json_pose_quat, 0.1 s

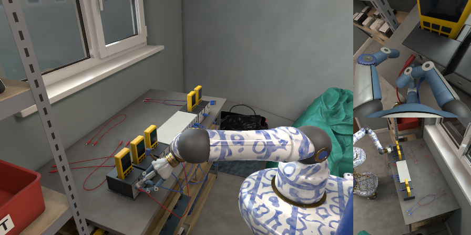R 598 121 814, 57 62 -54, 22 -75 -62, 35, tips 0 -38 142, -18 -11 96, -16 9 147. Base. Camera 113 694 1501, 42 -78 -47, -89 -46 -4
{"arm": {"position": [0.598, 0.121, 0.814], "rotation": [0.353, -0.878, 0.006, -0.322], "gripper": 0.035, "thumb": [0.000, -0.038, 0.142], "index": [-0.018, -0.011, 0.096], "middle": [-0.016, 0.009, 0.147]}, "base": [0.000, 0.000, 0.000]}

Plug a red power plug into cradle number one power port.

{"arm": {"position": [0.588, 0.114, 0.822], "index": [-0.018, -0.011, 0.095], "middle": [-0.015, 0.009, 0.147]}}
